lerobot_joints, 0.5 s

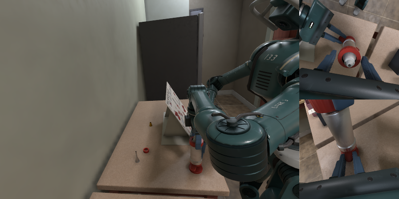R joints 58 20 -105 98 -142 13 19, 342 142 44, 8 85 -52, 100 -10 0, 19. L joints 77 54 -87 128 -101 89 -87, 346 185 158, 0 0 -100, -33 94 0, 66. Torso joints 504. Base. Camera 276 705 555, 43 -83 -36, -90 -42 -10
{"right_j1.pos": 58.4, "right_j2.pos": 19.7, "right_j3.pos": -105.3, "right_j4.pos": 98.3, "right_j5.pos": -141.8, "right_j6.pos": 13.1, "right_j7.pos": 18.7, "right_grip.pos": 17, "left_j1.pos": 76.8, "left_j2.pos": 53.9, "left_j3.pos": -86.7, "left_j4.pos": 127.8, "left_j5.pos": -100.6, "left_j6.pos": 88.8, "left_j7.pos": -86.7, "left_grip.pos": 60, "t1.pos": 504.2, "forward.pos": 0.0, "left.pos": 0.0, "turn_left.pos": 0.0}

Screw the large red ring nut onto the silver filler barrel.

{"right_j1.pos": 58.5, "right_j2.pos": 19.7, "right_j3.pos": -105.2, "right_j4.pos": 98.4, "right_j5.pos": -141.8, "right_j6.pos": 13.2, "right_j7.pos": 18.7, "right_grip.pos": 0, "left_j1.pos": 74.6, "left_j2.pos": 53.6, "left_j3.pos": -84.0, "left_j4.pos": 127.9, "left_j5.pos": -101.2, "left_j6.pos": 90.5, "left_j7.pos": -25.2, "left_grip.pos": 60, "t1.pos": 503.2, "forward.pos": 0.1, "left.pos": -0.2, "turn_left.pos": 0.0}
